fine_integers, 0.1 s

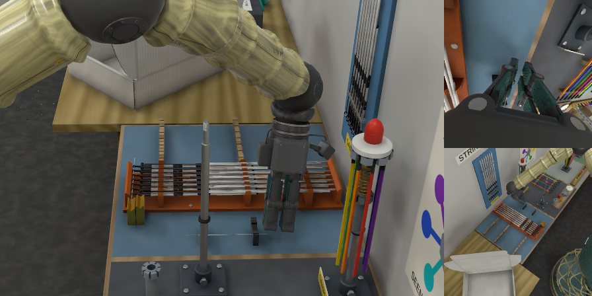R 754 -100 49, -12 -33 -94, -7 -94 34, 12. Camera 516 -1053 820, 12 83 -54, 99 -12 3
75382,-10001,4925,27892,-1250,-1512,1207

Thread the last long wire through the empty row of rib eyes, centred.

75389,-9933,3813,27897,-1127,-1506,1207
